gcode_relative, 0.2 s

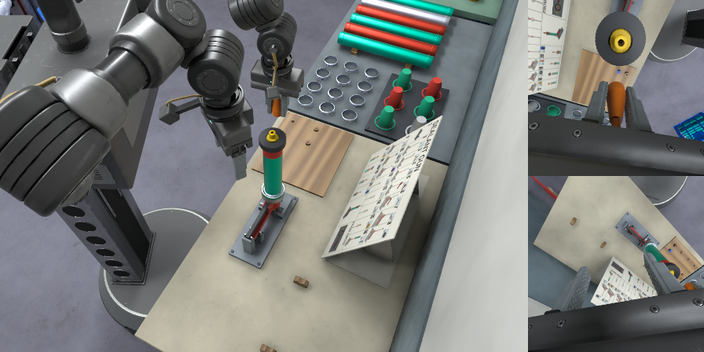R 379 -227 512, 0 0 -100, -48 88 0, 75. L 459 23 378, 0 1 -100, -95 31 0, 24. Base. Camera 472 -694 1109, -4 58 -82, 100 4 -2

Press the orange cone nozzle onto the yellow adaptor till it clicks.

T2 G91 G1 X-6.6 Y-32.9 Z20.7 A-0.3 B0.0 C-3.9 S9.4
